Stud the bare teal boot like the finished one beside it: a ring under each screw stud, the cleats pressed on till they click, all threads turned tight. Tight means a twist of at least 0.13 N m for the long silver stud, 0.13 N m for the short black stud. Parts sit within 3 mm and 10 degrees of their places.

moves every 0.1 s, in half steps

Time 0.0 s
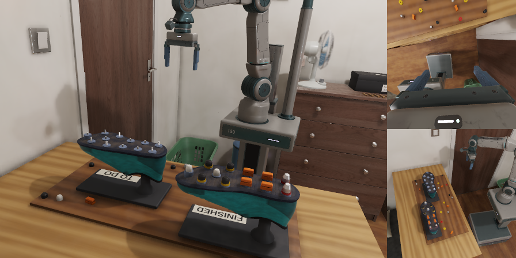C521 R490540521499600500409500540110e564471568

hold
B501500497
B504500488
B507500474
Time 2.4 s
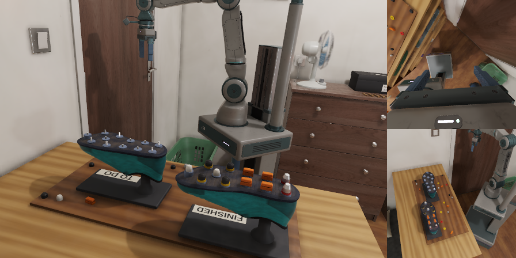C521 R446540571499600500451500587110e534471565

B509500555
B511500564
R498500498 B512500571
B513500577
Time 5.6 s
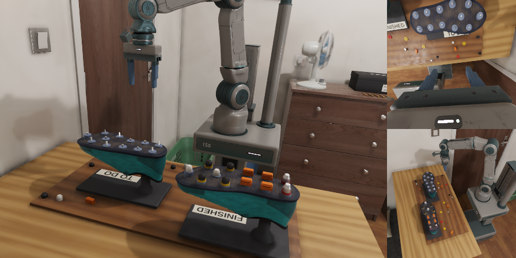C521 R461549472500600500405500530070e530471525

R492598519500500500461
R491608521
R489616524
R487620526
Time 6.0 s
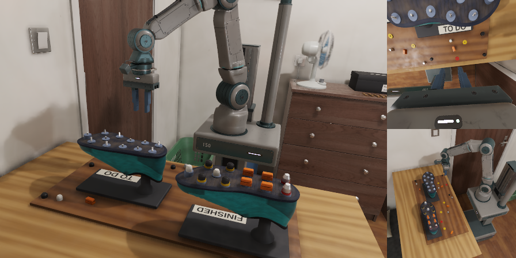C521 R459576477500600500405500530031e524473522

R487620526
R489620526
R489618524
R491612523
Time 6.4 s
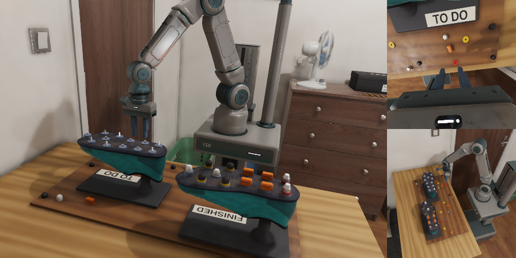C521 R457602483500600500405500530031e511478515

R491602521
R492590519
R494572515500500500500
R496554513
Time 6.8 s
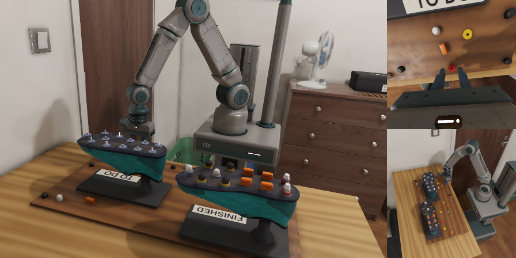C521 R455620487500600500405500530031e498486510

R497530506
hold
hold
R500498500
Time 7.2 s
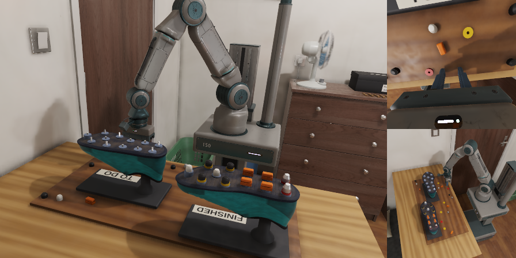C521 R455622487500600500405500530031e495488509

hold
hold
R523474493
R547452486
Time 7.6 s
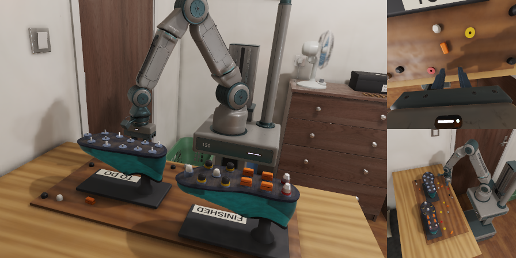C521 R458619486500600500405500530031e497486510

R560464482
R556496483
R541526487
R527540493
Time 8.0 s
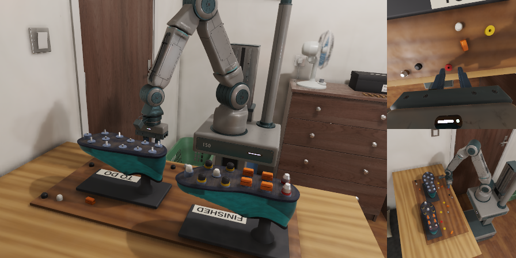C521 R469619483500600500405500530031e505483508

R514530496
R504512500
hold
hold
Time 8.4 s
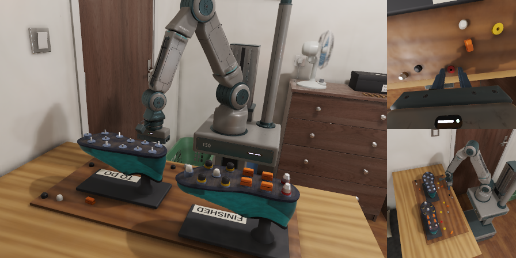C521 R470622483500600500405500530031e502485506

R500508498
R502514498
R502512498
R500508500
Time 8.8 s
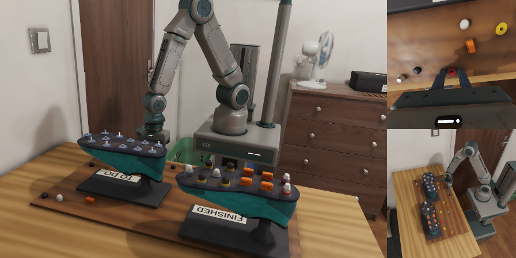C521 R470624483500600500405500530031e501486505

hold
hold
R500500500500500500469
hold
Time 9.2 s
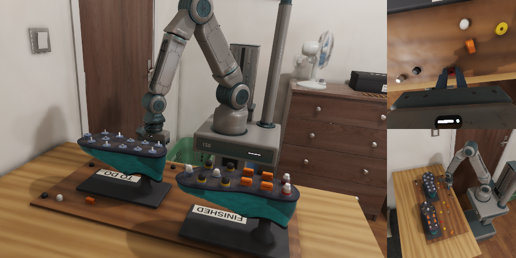C521 R470624483500600500405500530019e501486505

hold
hold
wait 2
R503472494
R506442483
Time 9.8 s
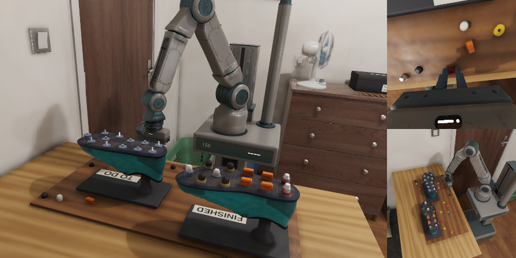C521 R470620482500600500405500530018e503485506

R510420470
R513412458
R515404444
R518400435
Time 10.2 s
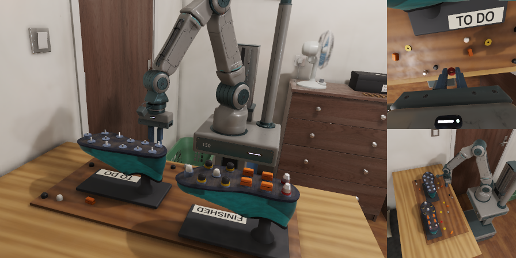C521 R473601472500600500405500530018e516477511

R519400427
R520406421
R520416417
R518428415
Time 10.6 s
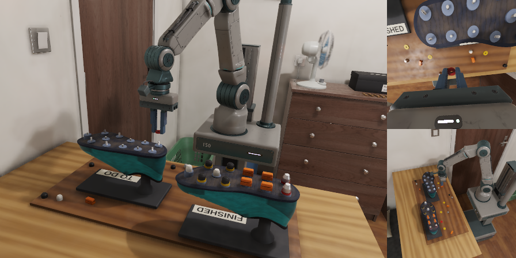C521 R477581454500600500405500530018e524475512

R516444415
R514462418
R509482428
R507498441
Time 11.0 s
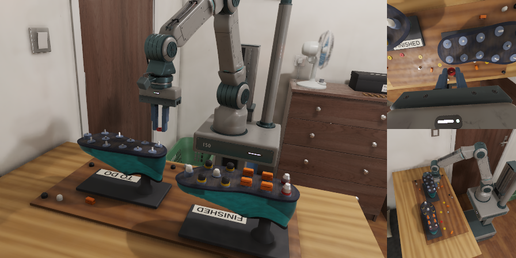C521 R480574438500600500405500530018e523477506

R502504466
R500502488
hold
hold
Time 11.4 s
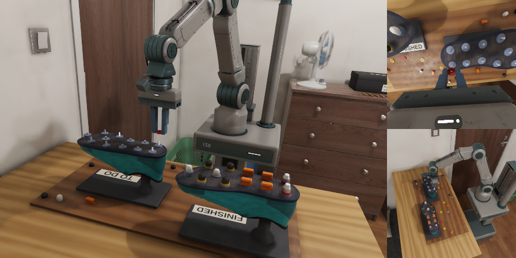C521 R480574435500600500405500530018e522478503

R498516502
R496528502
R496530502
R498524500
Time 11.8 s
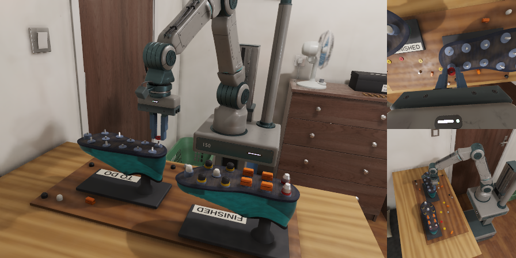C521 R480579435500600500405500530018e521479502

R500520500
R500518500
R500516500
R500514500
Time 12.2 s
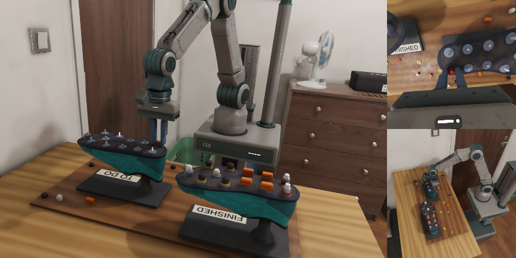C521 R480583435500600500405500530018e520480500

R500508500
hold
R500500500
hold
R500500500500500500510
R500500500500500500509
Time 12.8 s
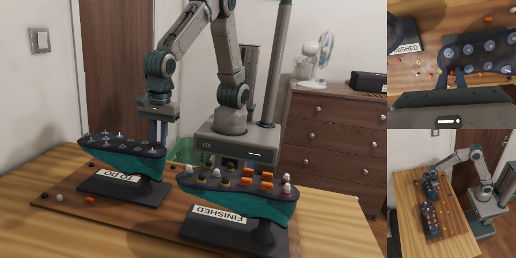C521 R480584435500600500405500530018e520480500

hold
hold
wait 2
R501482510502508500500
R502464520506518499500
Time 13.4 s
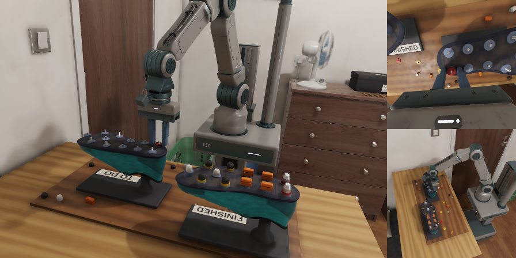C521 R480583436500600500405500533027e520479501

R510462531506522497500
R517478538506520497503
R527504541506514497500
R537530540
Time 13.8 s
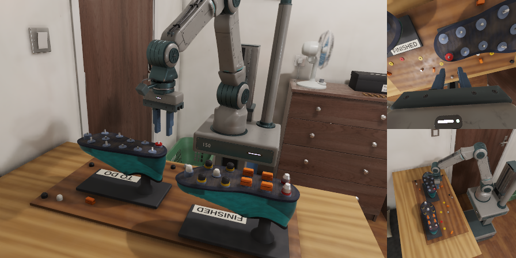C521 R482578442502600504411500545030e524477506

R546560532500496500500
R551582524498490500500
R552598516498486500500
R550606510496486502500
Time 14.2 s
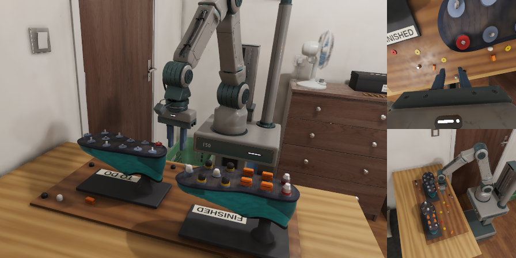C521 R494595449502600504408500540030e525477504

R543606505496486502500
R534602500496488502500e469532445
R522590495496490500500e469536445
R513572492496494500500e478532450
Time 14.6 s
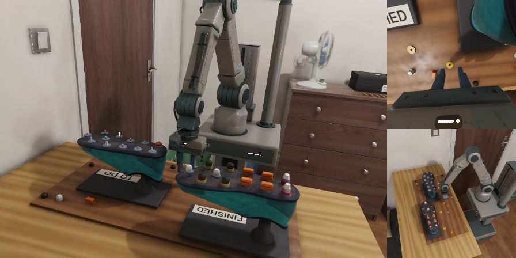C521 R502617449500600501405500532030e519483493

R507540495
hold
hold
hold
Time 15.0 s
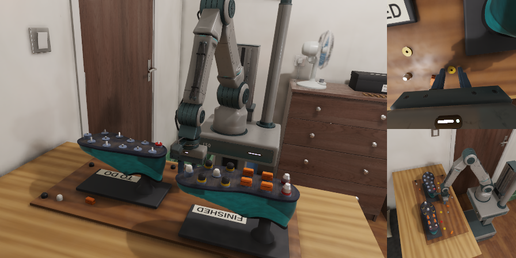C521 R503622449500600500405500531030e518486489

R500506500
R500512500
R498512500
hold
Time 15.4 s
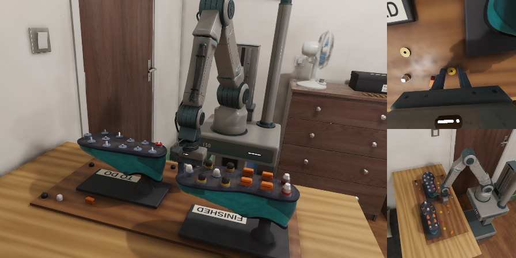C521 R502624449500600500405500531030e517487487

R500502500
R500502500500500500469
hold
R500500500
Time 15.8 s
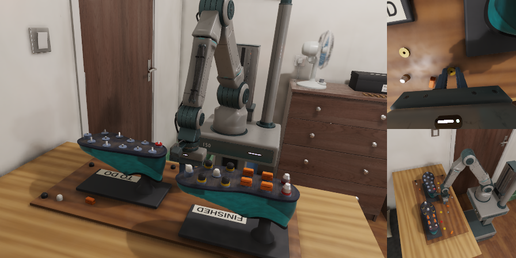C521 R502624449500600500405500531019e517487487

hold
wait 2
R493470505498500500500
R485438510496502500500
R470412516496504500500
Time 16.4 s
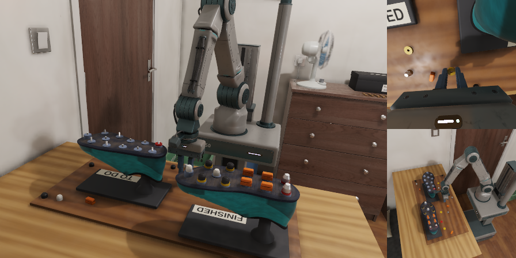C521 R501618450500600499405500531019e519483493

R455402514496502500500
R441396511498502500500
R431396511498502500500
R420402506
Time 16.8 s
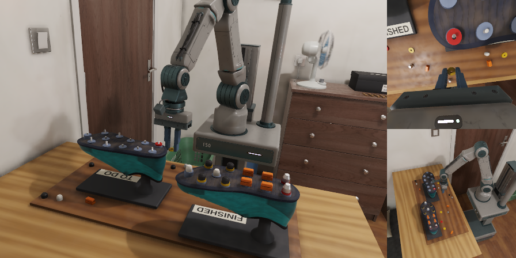C521 R487593453499600496406500533019e523476509

R409410501
R403422494502498500500
R398434491504498500500
R398452487504498500500
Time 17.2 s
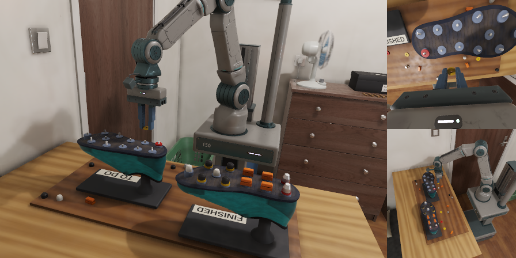C521 R465577451500600498405500532019e519476511

R401468484504498500500
R413486483
R431500482502498500500
R460504489
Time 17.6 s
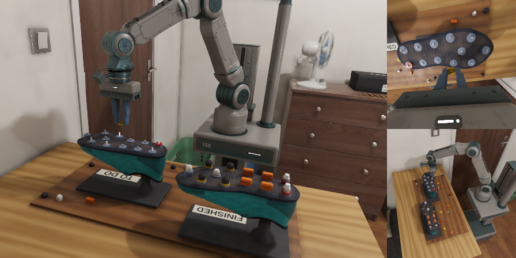C521 R448574448501600500405501531019e509482505

hold
hold
hold
R500516500
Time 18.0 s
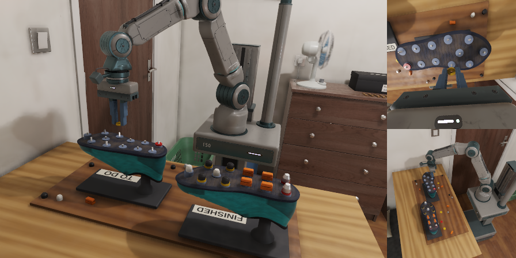C521 R448575447500600500405500531019e507483504

R500528500
R500530500
R500524500
R500520500
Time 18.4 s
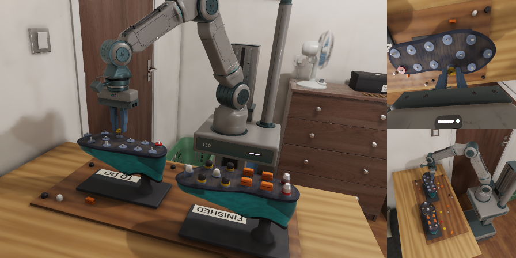C521 R448581448500600500405500531019e506484503

R500518500
R500516500
R500514500
R500508500
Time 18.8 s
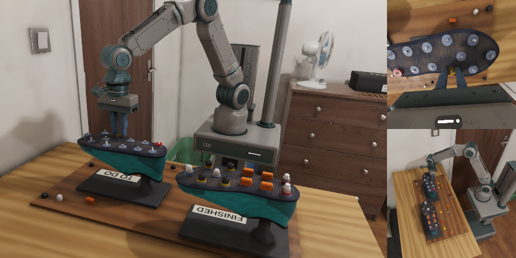C521 R448584447500600500405500531019e505485502

hold
hold
R500500500500500500510
R500500500500500500508
hold
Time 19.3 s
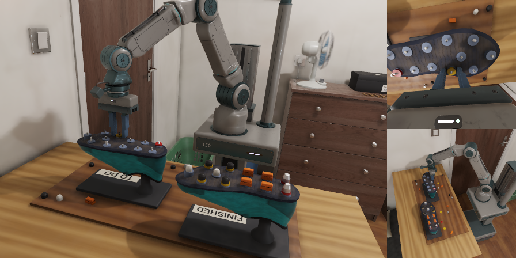C521 R448584447500600500405500531027e505485502

hold
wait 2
R503482508498502500500
R504464518496504502500
R506456533496506502500
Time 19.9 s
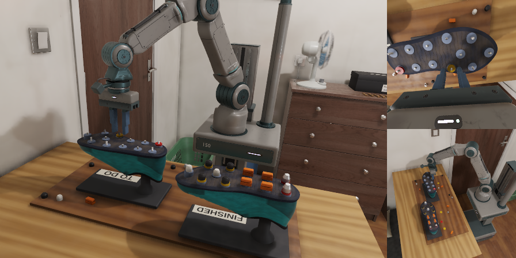C521 R448580449499600498405500532027e507483504

R505462544494506503504
R504480546492504503500
R502500548492504503500
R496530545492502503500
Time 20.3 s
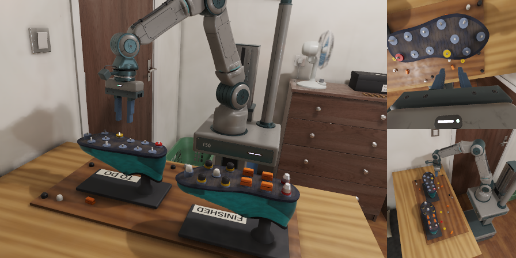C521 R449576459497600493407500536031e513478512

R491556539490500503500
R486580534490498503500
R484592530492496503500
R479600525492494503500
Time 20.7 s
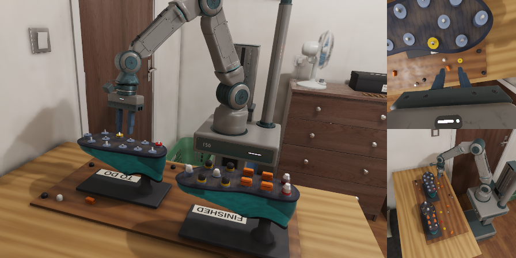C521 R446592467495599487406500534031e508480514

R476604521492496503500
R474600515492496503500
R475592507494496503500
R476578501
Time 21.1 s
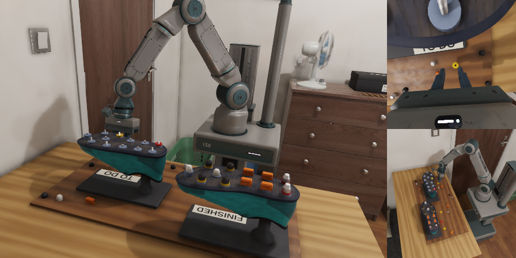C521 R441613470494598481405500531031e493488512

R479560497498498500500
R488534498
hold
R502498498498500502500
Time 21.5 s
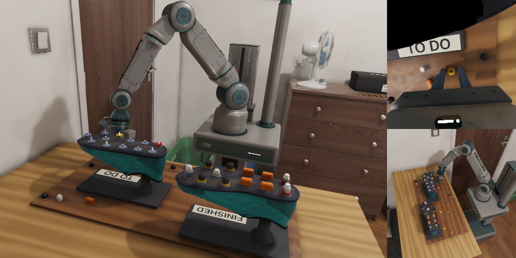C521 R438622470494598481405500530031e486494511

hold
hold
R500506500
R500512500
